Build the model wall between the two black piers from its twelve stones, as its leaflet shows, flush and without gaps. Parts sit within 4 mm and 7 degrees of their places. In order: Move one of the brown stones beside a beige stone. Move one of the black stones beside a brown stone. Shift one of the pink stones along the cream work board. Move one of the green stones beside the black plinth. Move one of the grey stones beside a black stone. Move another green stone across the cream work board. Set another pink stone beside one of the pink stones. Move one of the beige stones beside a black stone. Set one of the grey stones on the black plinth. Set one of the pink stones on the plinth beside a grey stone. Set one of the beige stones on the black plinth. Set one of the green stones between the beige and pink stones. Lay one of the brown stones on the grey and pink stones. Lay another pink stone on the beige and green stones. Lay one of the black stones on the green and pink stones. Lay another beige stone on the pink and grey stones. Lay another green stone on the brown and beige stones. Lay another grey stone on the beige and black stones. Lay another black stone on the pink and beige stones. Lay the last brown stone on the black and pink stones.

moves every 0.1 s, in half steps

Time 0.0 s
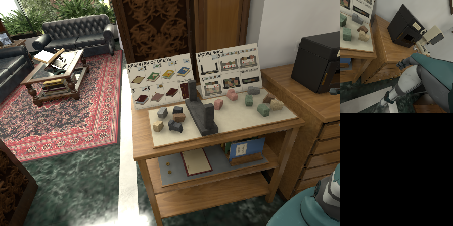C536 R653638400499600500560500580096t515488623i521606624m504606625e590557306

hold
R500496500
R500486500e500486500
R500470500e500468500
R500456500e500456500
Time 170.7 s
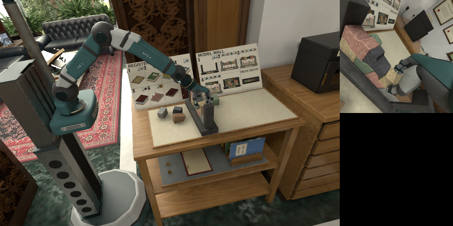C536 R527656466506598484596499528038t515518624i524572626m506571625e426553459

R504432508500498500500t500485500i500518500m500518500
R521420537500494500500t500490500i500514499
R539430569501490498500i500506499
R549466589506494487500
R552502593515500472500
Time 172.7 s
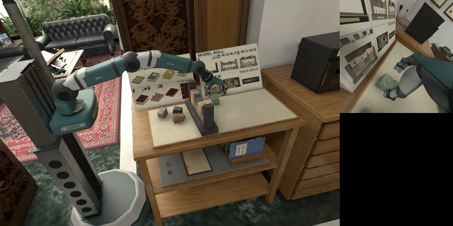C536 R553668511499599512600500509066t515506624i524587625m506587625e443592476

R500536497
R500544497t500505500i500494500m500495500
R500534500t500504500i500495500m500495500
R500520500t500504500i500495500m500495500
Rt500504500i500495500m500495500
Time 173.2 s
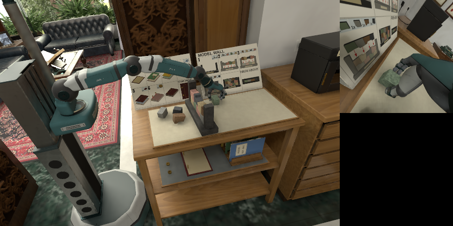C536 R553676510499599512600500509050t515513624i524578625m506580625e444597477

Rt500504500i500495500m500495500
Rt500504500i500496500m500495500
Rt500504500i500496500m500495500
Rt500504500i500496500m501495500
Rt500504500i500496500m501495500
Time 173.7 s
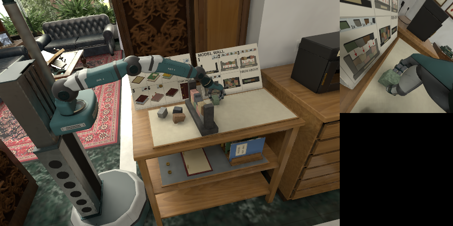C536 R553677510499599512600500509037t515519625i524571625m506571625e444597477

Rt500501500i500496500m500495500
Rt500499500i500496500m500495500
Rt500501500i500501500m500499500
Rt501506499i499500500m500499499
Rt501511498i499498499m500498499
R500494500t501513498i500496499m500496498
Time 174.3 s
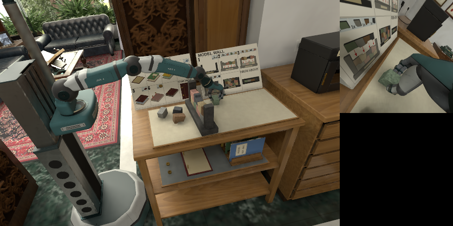C536 R553677510499599512600500509033t515520624i523569625m507568625e444597477

R500468500t500511498
R500434500i500495499m499494498
R498396499
R496376495500502500500
R488370486
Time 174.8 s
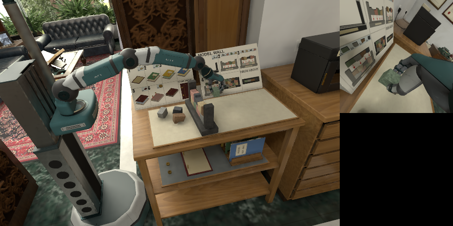C536 R553658510499599513600500509031t515522624i524569625m506568625e441586476

R474376471500504500500
R448402448500506500500
R427432426500508500500
R412464410499510502500
R408486405500512503500
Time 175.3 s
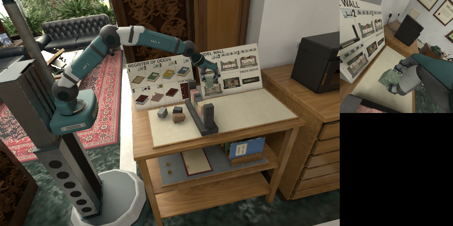C536 R539636496501599513600499503031t515522624i524569625m506568625e427556468

R408498402500514503500
R408500402499514502500
R407500400499514502500
R407502400499516502500
R409508401500518503500
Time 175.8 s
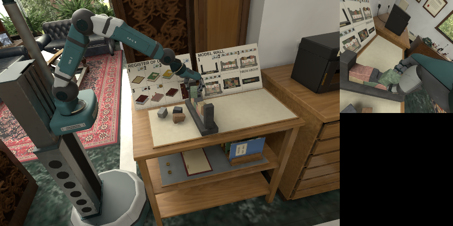C536 R515636471503599513599499490031t515522624i524569625m506568625e409539458

R411520405500518503500
R423550416499516502500
R439584430499512502500
R464612455498508503500
R482624477
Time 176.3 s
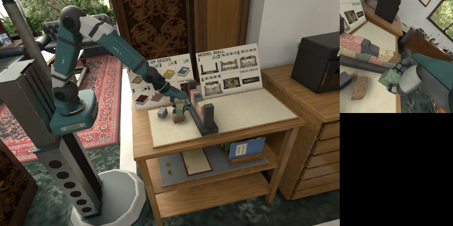C536 R497652453503599513597500477031t515522624i524569625m506568625e406537453

R493618490
R498600496
R500572497
R500548500
R500524500490488500500
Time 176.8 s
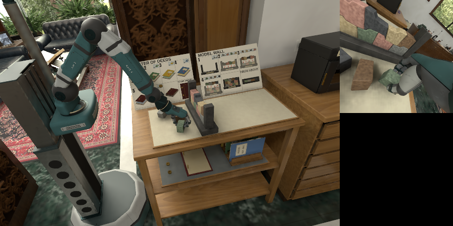C536 R496676452503599512597500477031t515522624i524569625m506568625e421548451

R500508503482474502500
R501502506476466503500
R500502507476464503500
R498502506474464501500
R499502504476466500500
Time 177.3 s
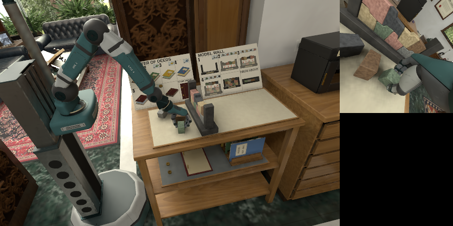C536 R496677452500600493600500505031t515522624i524569625m506568625e422549453

R499502504475466497500
R498502506476466495500
R495504507475466494500
R497498505476468493500
R500472503
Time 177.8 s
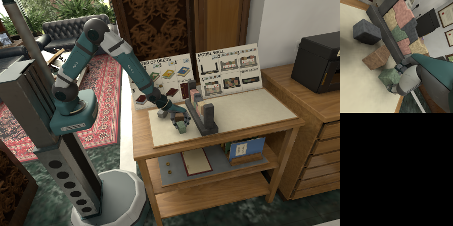C536 R496677453510596473594500534031t515522624i524569625m506568625e422549454

R509438504
R524404507504504501500
R539386511509508501500
R554378514512512504500
R563382515514514505500
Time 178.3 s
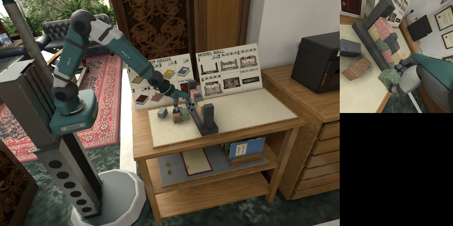C536 R504654455509597476595499532031t515522624i524569625m506568625e410540455

R580398512514514505500
R595422508512514504500
R601462503509512501500
R592496499504508501500
R557512496503504500500
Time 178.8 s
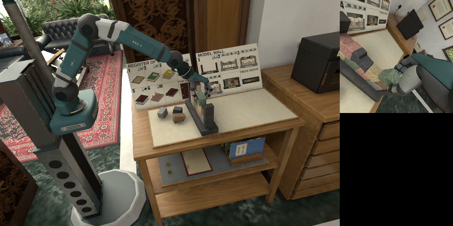C536 R526638457503599484598501522031t515522624i524569625m506568625e418546455

R521512498i499494499m501495499
hold
hold
hold
R501510498497496498500
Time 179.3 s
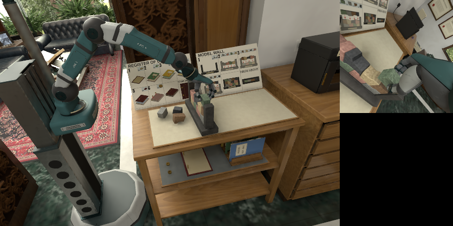C536 R529640457503599484598500521031t515522624i524569625m507568626e421548455

R501520496494492498500
R499524494
R499518494498498499500
R500512497
R500508497
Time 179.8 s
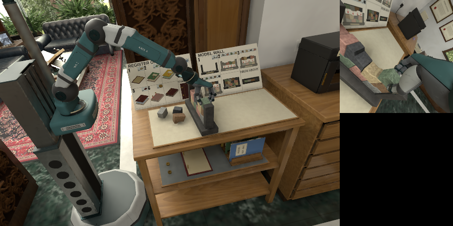C536 R529645456505598481597499524031t515522624i524569625m507568626e422549455

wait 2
R500502500
hold
R500504500t500508499i499496499m500496499
Rt500503500i500499500m500499500
R500500500t500499500i500501500m500501500
R501498498t500497500i500503500m500503500
R498490499t500495500i500505500m500505500
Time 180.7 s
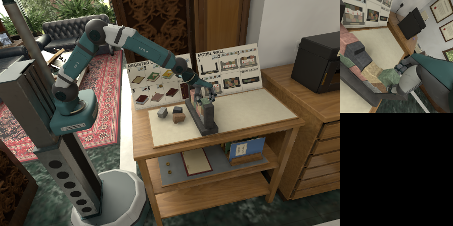C536 R529645456505598481597499524035t515519624i524570625m507570626e422550455

R494468505t500484500i500517500m500518500
R481448513503500500500t500487500i500516500
R450448528510508490500t500492500
R421462539519516477500m499504500
R407482542527520463500m499501500
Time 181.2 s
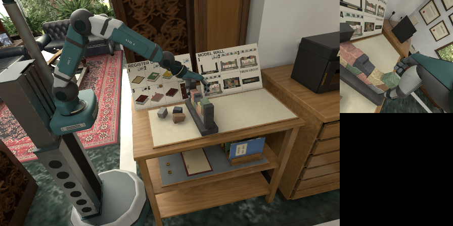C536 R520635461512598488598490519066t515506625i524587625m507587626e411540456

R406502539532520452500
R406522539538518443500
R405534538545516444500
R403544539552516465500
R409554538554516497500
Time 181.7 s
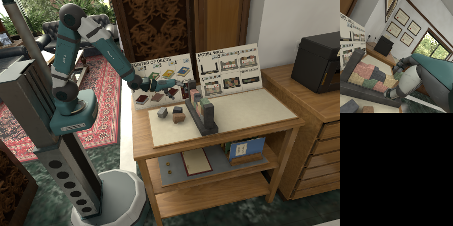C536 R494641473553583520585449487066t515506625i524587625m506588626e401534458

R422560538550516530500
R432560537542516552500
R435560537533516558500
R434564534527516551500
R440566529523512533500
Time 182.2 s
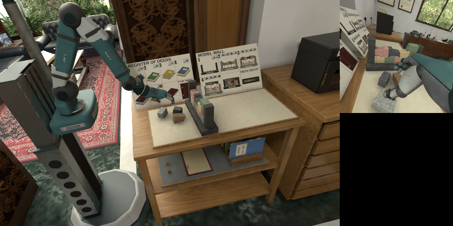C536 R475657482523588543593493464066t515506625i524587625m506588626e400534461

R451564524517510517500
R472546515
R490524507
R499508502
R500502500500500500500
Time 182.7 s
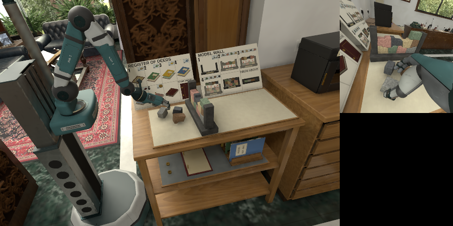C536 R470665485520586547592500461066t515506625i524587625m506588626e406538464

hold
hold
R502520501t500504500i500495500m500495500
R502542501
R500550500t500504500i500495500m500495500
R498542499t500503500i500495500m500495500
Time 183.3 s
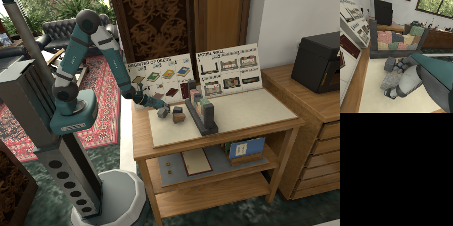C536 R470672485520586547592500461058t515509625i524583625m506583626e413542465

R498522499t500504500i500495500m500494500
Ri500495500m500494500
Rt500504500i500495500m500494500
Rt500504500i500495500m500494500
Rt500504500i500495500m500494500
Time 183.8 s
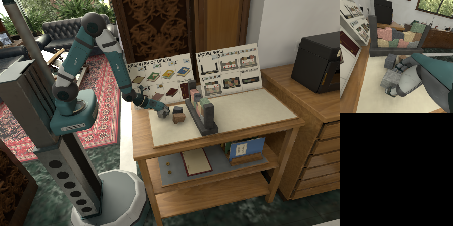C536 R470675485520586547592500461044t515515625i524575625m506574626e416545466

Rt500505500i500495500m500494500
Rt500505500i500495500m500494500
Rt500505500i500495500m500494500
Rt500505500i500495500m500500499
Rt500501500i500495500
